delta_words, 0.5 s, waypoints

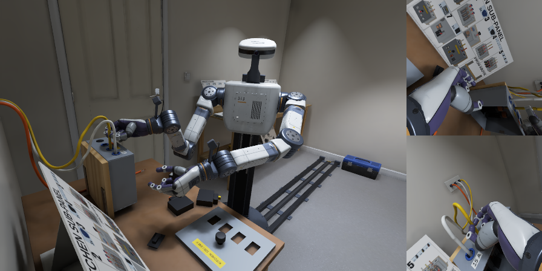R -310 242 647, -53 35 -77, -85 -15 51, 0, tips 24 39 107, 19 54 110, 6 46 62, -11 43 55, -22 42 50. L -134 335 566, -96 4 28, 24 -39 89, 26, tips 15 -19 125, 15 -75 125, 6 -43 74, -10 -40 66, -22 -39 59. Base. Camera 497, 1 32 95, 100 -4 0

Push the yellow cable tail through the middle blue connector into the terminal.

R left 2 up 4 near 2 tipaway 1 tipright 1t498522483i506476480m500499500r500501499l501500500 L left 2 down 1 near 1 tipaway 0 open 1t500500500i500500500m500500500r500500500l500500500
